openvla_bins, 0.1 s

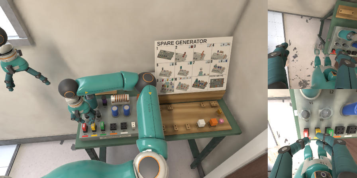R -227 152 769, 5 66 75, 99 -11 3, 18, tips 0 -17 144, 12 18 146, -12 17 146. L -457 -20 703, 1 66 75, 99 -13 10, 126, tips 0 75 145, 12 -74 147, -12 -74 147. Base. Camera 1621, -1 -66 -75

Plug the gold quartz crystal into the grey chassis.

149 125 130 128 128 128 45 128 128 128 128 128 128 128 128 128 128 128 128 128 128 128 255 128 128 128 128 128 128 128 128 128 128 128 128
